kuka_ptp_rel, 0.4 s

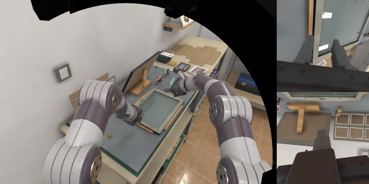R joints -3 56 2 56 58 44 78, 715 -18 227, 47 62 -63, -87 43 -23, 0. L joints -3 34 25 88 -72 -13 -42, 605 113 94, 56 -24 -79, 68 -41 61, 40. Torso joints 760. Base. Camera 2 28 758, 78 12 -62, 15 -99 0

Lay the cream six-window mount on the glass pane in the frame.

R: PTP_REL {A1 -0.01, A2 1.04, A3 -2.12, A4 1.05, A5 -0.06, A6 0.02, A7 0.08}
L: PTP_REL {A1 6.98, A2 -27.94, A3 35.00, A4 -1.17, A5 36.14, A6 -14.27, A7 -59.72}
SET_torso({t1 -0.9})
